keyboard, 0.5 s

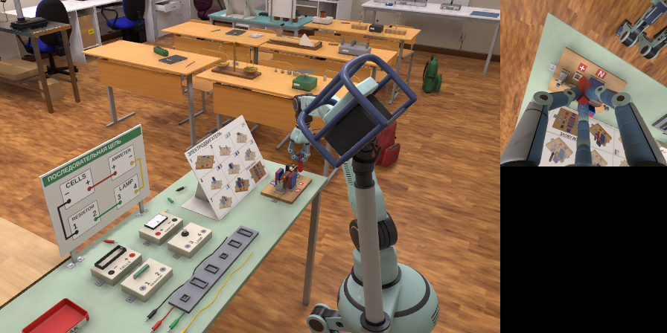R 222 904 1616, 1 100 2, -52 3 -86, 10, tips 0 -13 145, 10 6 145, -13 7 145. Base. Camera 1054, 0 51 86, 100 -1 0

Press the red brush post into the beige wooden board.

> a10 f32 w17 k2 q13 j2 x10
